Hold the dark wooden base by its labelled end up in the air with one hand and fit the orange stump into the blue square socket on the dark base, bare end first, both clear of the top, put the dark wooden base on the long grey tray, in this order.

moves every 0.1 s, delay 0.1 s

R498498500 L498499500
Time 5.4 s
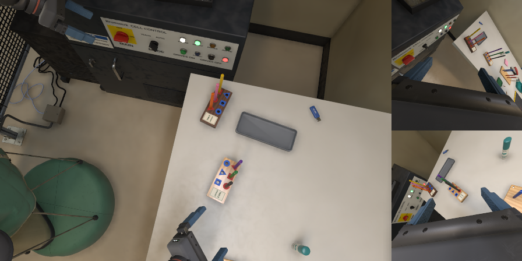C575 R513696238553564555545534417110e419657099 L430686372575566493525462411110e316728442

L499499500
L500498499
R499498500 L502497497e505496500
L505497495500499501500e506490502
L507496493e511486500
L510495491500499501500e512484501
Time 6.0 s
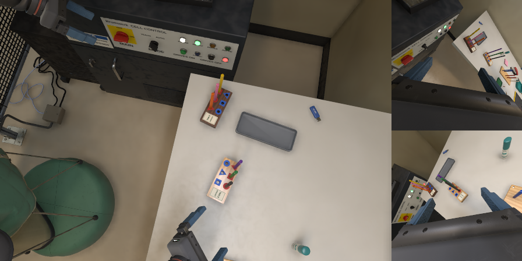C575 R513696238553565555545534417110e419657099 L432685371574567493526463411110e319723442

L511495490499499502500e513480501
L513495488499498502500e516476500
L514495487500498502500e516473500
L515495487501497502500e516469500
L515495489501497502500e515466499
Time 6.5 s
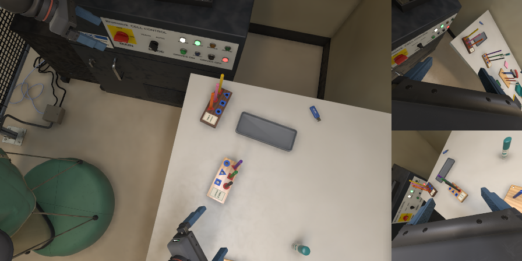C575 R513696238553565555545534417110e419657099 L440684365572570495530463412110e326709443

L515495489500497502500e513467499
L515496490500496503500e514466498
L514496491501495503500e514466497
L513496493502495502500e512465496
L512496495502495501500e510466495
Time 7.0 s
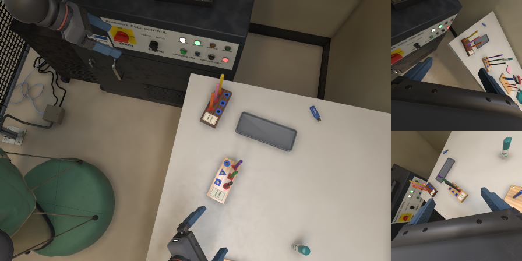C575 R513696238553565555545534417110e419657099 L449682359568573502538466414110e332690442

L510497496502495501500e509470495
L509497498501495501500e509473494
L508497499501496501500e507474494
L506497500501497501500e506477494
L504497500501497501500e506483495
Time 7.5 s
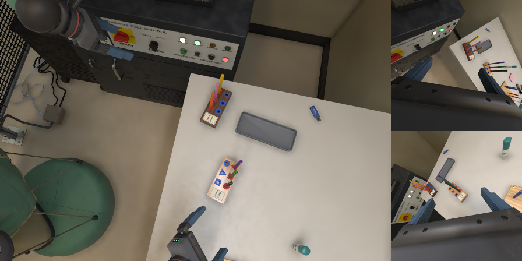C575 R513696238553565555545534417110e419657099 L455682358566575510546470417110e335675439

L502498501501497500500e505489496
L501498501501498500500e504492497
hold
hold
hold
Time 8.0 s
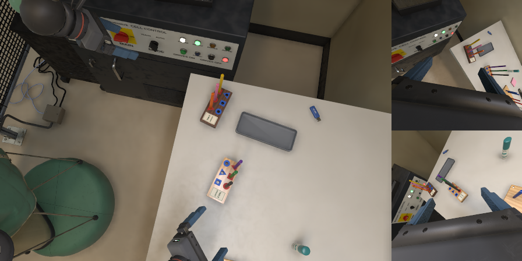C575 R513696238553564555545534417110e419657099 L456681358565575513549471418110e335671439

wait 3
L497498500
hold
hold
L498498500
hold
L500499499500500500478
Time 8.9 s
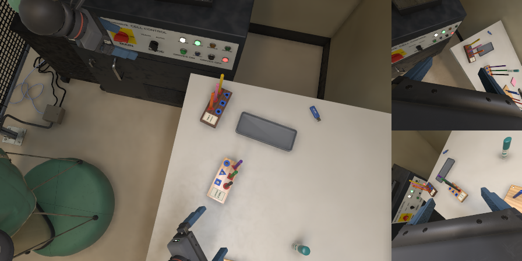C575 R513696238553564555545534417110e419657099 L456681358565575513549471418110e335671439

L507504494500498501500
L516510488501495503500
L526516480502492504500
L532520475502490505500
L535523472502490505500
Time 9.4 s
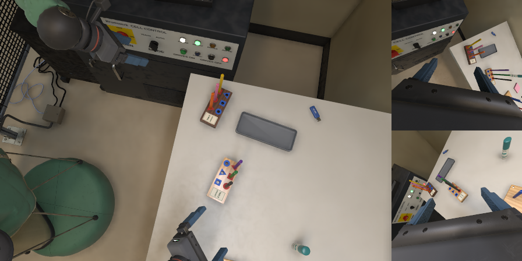C575 R513696238553565555545534417110e420657099 L466688350559578521559476423088e352669431

R498498500 L535522473503490505500e555495467
L534522474503489505500e554495464
L534521473502489505500e554499461
R498498500 L534522473502489505500e552502459
L535522473502490506500
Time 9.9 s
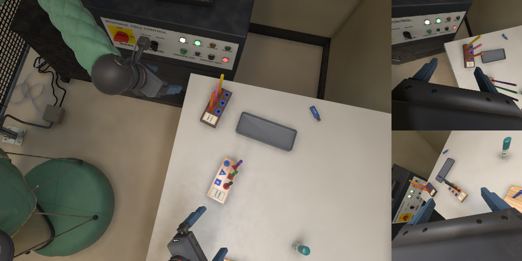C575 R513696238553565555545534417110e419657099 L486700336545583534575486436088e379667413

L535522472502490505500
L534522473502490505500
L534522473503490505500
L533525473503490505500
L527532477502491504500
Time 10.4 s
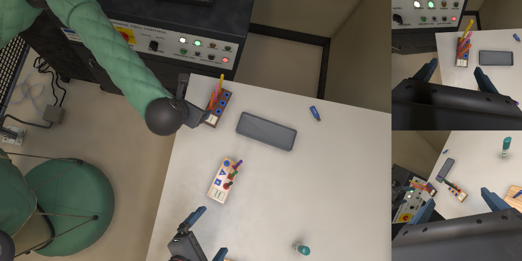C575 R513696238553565555545534417110e419657099 L505714322528585545587497451088e402670388

L519537484501494502500
L510533493500497501500
L502524499
L498512500
hold
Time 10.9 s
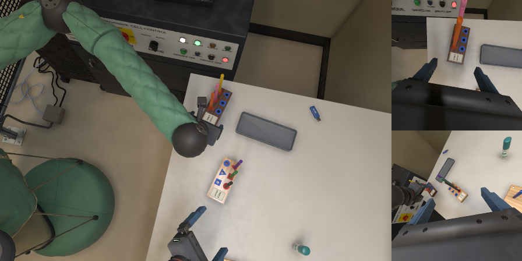C575 R513696239553565555545534417110e420657100 L511729318523585547590500456088e408678381

hold
L499499500
hold
hold
hold
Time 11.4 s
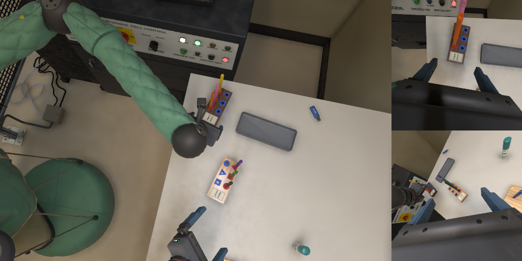C575 R513696238553565555545534417110e420657099 L511729317523585547590500456088e408678381

R498498500 L498498500
L500507503
L503524510
L505535514
L505534514
L504529510
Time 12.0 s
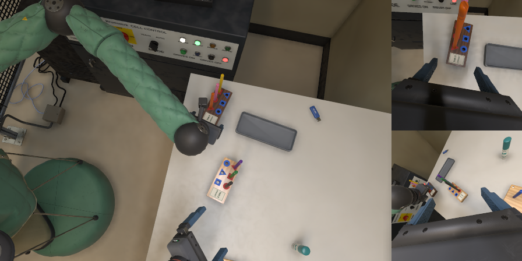C575 R513696238553564555545534417110e420657100 L512738321523585547590500456088e408683382

L502522506
L499513503500501499500
L498505501
hold
hold
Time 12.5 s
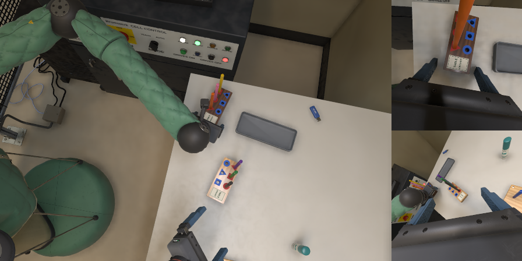C575 R513696238553564555545534417110e419657099 L514749324524585547589500455088e408689384

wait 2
L499498500500500500460
L499498500500500500460
L499498500500500500460
L499498501500500500460
L498499501500500500490
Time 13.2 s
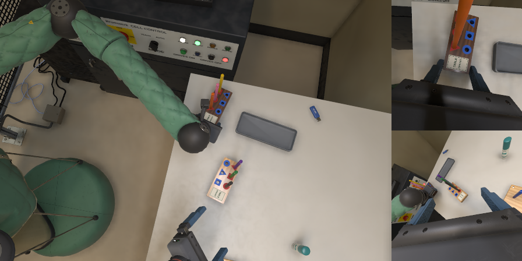C575 R513696238553565555545534417110e419657099 L514749324524585547589500455060e408689383

L498499500500500500490
L498498500500500500490
hold
L499498500
hold
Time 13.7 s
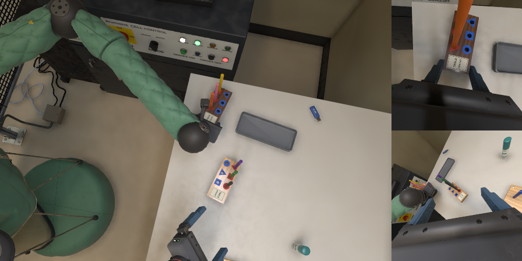C575 R513696238553565555545534417110e419657099 L514749324524585547589500455059e408689384

hold
hold
hold
R499495503500499498460 L498494500
R500491505500499497460 L499486500
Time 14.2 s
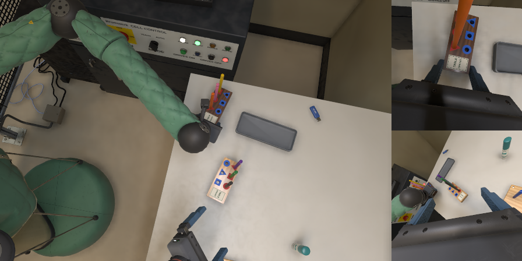C575 R513696238553564555545533417110e419657099 L514749324524585547589500455059e408689383

R501488507500498495460 L499468500
R502485508501497494460 L499453499501502500500
R502484509501497494460 L501451496501508500500
R502484510501497494479 L504456493500514499500
R502485511501497494500 L506467491500517499500
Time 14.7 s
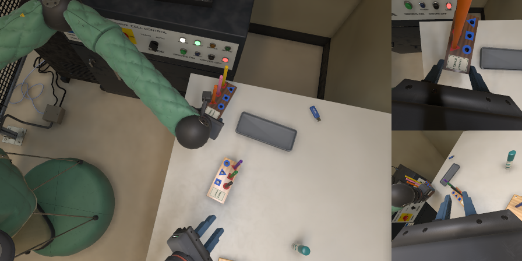C575 R515690242556559558552530420024e422658100 L515730323527585545585500448059e407680384

R502484511501497493500 L507475491500518500500
R502484510500498493500 L506479490500518500500
R502484509500497494500 L506480489500519499500
R501485509501497494500 L505482490500519499500
R501484510501497493500 L505482490500519499500
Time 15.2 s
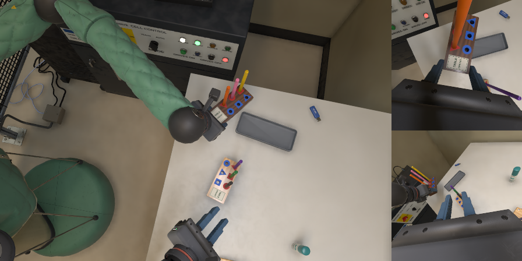C575 R517682248559552562559524423024e427661101 L519719317541585533563500422059e404674386

R501484510501497494500 L505483490500518500500
R502484510501497494500 L505483490500518500500
R502484510501497494500 L506483489500518499500
R502485509500498493500 L505482489500518499500
R502485509500498493500 L504483490500518499500
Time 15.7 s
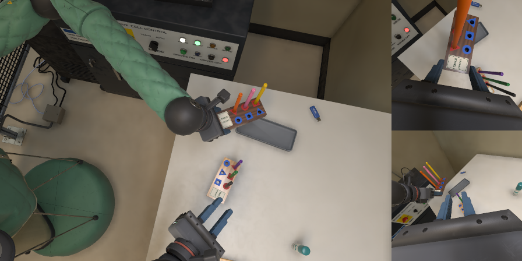C575 R519675253561544565566518427024e432665103 L522710312550585518534500406059e402672388

R501484510501497494500e516512506 L504482490500518499500
R501484510501497494500e517515506 L504482489500519499500
R502484510501497493500 L504483489500518500500
R502484510501497493500 L504483489500518500500
R501484510501497494500 L504482489500518499500
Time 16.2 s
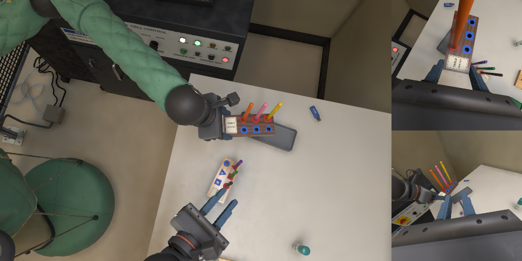C575 R521668258563536569571510430024e438670105 L525702306552585500500500400059e402672389

R502485511500497494500 L503483490500518499500
R503485513500497494500 L503482489499519499500
R505486514501497494500 L503483489499519500500
R507487515501498494500 L503482489500519500500
R508491515501498495500 L503482489500518499500
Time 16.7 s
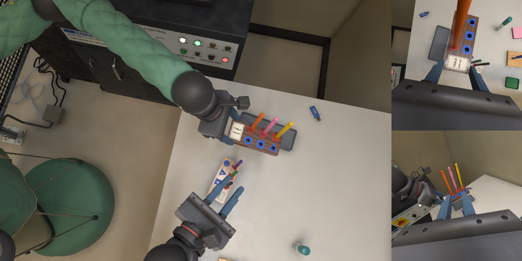C575 R523661264562529573575503434024e447676110 L528694300549585482466500406059e403674387

R508494516501498496500 L503481489500518499500
R509498515 L502483490500518499500
R510501516500500499500 L502482490500518499500
R510502515 L502483490499518500500
R510503514 L502483491499517500500
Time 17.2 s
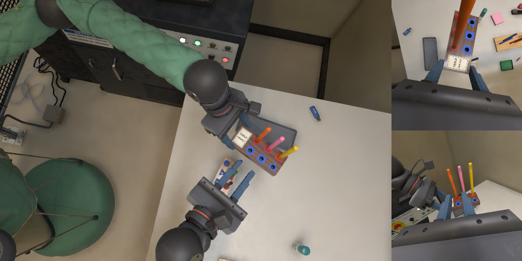C575 R529660273562526574577500436024e460688118 L530686294541585467437500422059e407675382

R507502511 L501486492500514499500
R504500508 L500489494500510499500
R501498504
L498496499
hold
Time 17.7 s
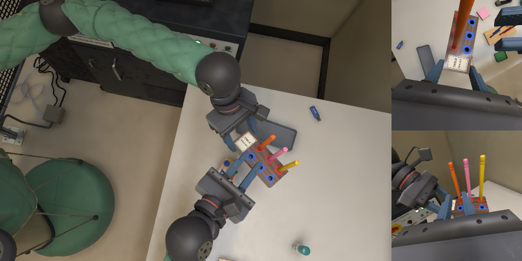C575 R533662277562526574576500436024e468697126 L531681291534585460424500435059e410675377

hold
L498498500500501500500
hold
R497497500
hold
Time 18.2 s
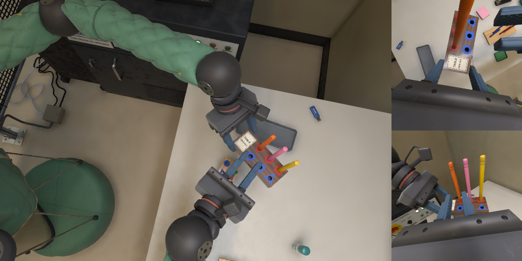C575 R533662277562526574576500435024e468697125 L531681291533585459423500436059e410675376

R497497500 L498498500499500499500
hold
hold
hold
R507502511500500499500
